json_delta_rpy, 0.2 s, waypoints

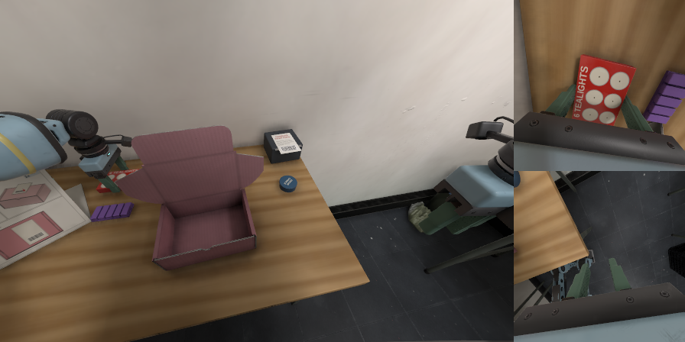R 349 -314 186, 0 1 -100, 1 -100 -1, 35. L 610 458 20, 0 0 -100, -99 -15 0, 78. Base. Head -1 46. Camera 219 -1 456, 70 -1 -72, -1 -100 0

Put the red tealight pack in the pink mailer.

{"right": {"position": {"x": -0.2, "y": -0.1, "z": 0.1}}, "left": {"position": {"x": 0.3, "y": -0.1, "z": 32.4}, "rotation": {"roll": 0.0, "pitch": -0.2, "yaw": 0.4}, "grip": 0.69}, "base": {"forward": -0.6, "left": -0.1, "turn_left": 0.0}, "head": {"pan": -0.1, "tilt": 0.0}}
